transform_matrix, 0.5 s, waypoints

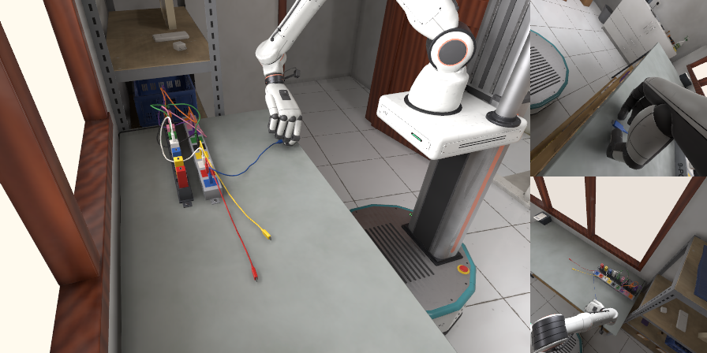R 504 -161 0, 21 4 -98, -20 98 0, 9, tips 24 45 155, 25 89 156, 9 62 105, -14 57 94, -30 55 84. Base. Camera 882 820 651, -25 -76 -61, -95 31 0
matrix: -0.958 -0.195 0.210 0.504 -0.192 0.981 0.037 -0.161 -0.213 -0.004 -0.977 0.000; gripper: 0.009; thumb: 0.024 0.045 0.155; index: 0.025 0.089 0.156; middle: 0.009 0.062 0.105; ring: -0.014 0.057 0.094; little: -0.030 0.055 0.084
base: 0.000 0.000 0.000

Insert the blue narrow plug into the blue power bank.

matrix: -0.958 -0.196 0.211 0.504 -0.192 0.981 0.037 -0.161 -0.214 -0.005 -0.977 -0.002; gripper: 0.001; thumb: 0.024 0.050 0.155; index: 0.025 0.083 0.157; little: -0.030 0.056 0.084
